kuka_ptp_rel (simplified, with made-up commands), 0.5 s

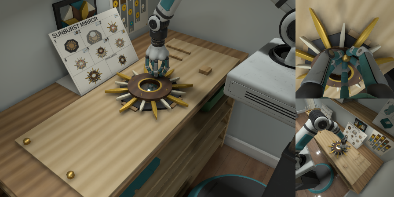R joints -3 50 101 0 29 -159, 592 26 68, 1 0 -100, -95 31 -1, 19, tips 0 -16 147, 20 -7 146, 13 17 147, -10 13 146, -14 -4 146. Torso joints 788. Base. Camera -102 817 743, 54 -57 -62, -72 -69 1

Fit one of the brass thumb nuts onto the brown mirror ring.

PTP_REL {A1 0.29, A2 -0.01, A3 0.10, A4 -0.11, A5 0.06, A6 49.96}
GRIP(4.4)
SET_middle({middle_x -1.0, middle_y -0.8, middle_z -0.6})
